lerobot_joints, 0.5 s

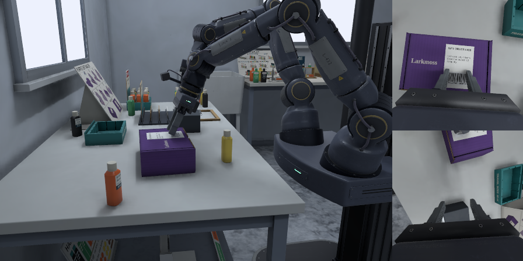R joints 14 13 25 98 -31 61 -60, 478 -235 172, 25 0 -97, 95 -17 25, 60. L joints -35 47 -2 81 -40 48 55, 568 -39 94, 42 0 -91, 1 -100 0, 40. Torso joints 394. Base. Camera 663 909 353, -17 -95 -27, -98 18 0
{"right_j1.pos": 13.9, "right_j2.pos": 13.0, "right_j3.pos": 24.9, "right_j4.pos": 98.5, "right_j5.pos": -31.2, "right_j6.pos": 61.2, "right_j7.pos": -59.9, "right_grip.pos": 55, "left_j1.pos": -34.8, "left_j2.pos": 46.7, "left_j3.pos": -2.2, "left_j4.pos": 81.1, "left_j5.pos": -39.6, "left_j6.pos": 47.7, "left_j7.pos": 55.4, "left_grip.pos": 36, "t1.pos": 394.4, "forward.pos": 0.0, "left.pos": 0.0, "turn_left.pos": 0.0}

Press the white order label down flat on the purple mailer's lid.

{"right_j1.pos": 13.9, "right_j2.pos": 13.0, "right_j3.pos": 24.9, "right_j4.pos": 98.5, "right_j5.pos": -31.2, "right_j6.pos": 61.2, "right_j7.pos": -60.0, "right_grip.pos": 55, "left_j1.pos": -32.3, "left_j2.pos": 50.8, "left_j3.pos": -1.8, "left_j4.pos": 74.5, "left_j5.pos": -38.6, "left_j6.pos": 48.5, "left_j7.pos": 51.8, "left_grip.pos": 36, "t1.pos": 394.5, "forward.pos": 0.1, "left.pos": 0.0, "turn_left.pos": 0.0}
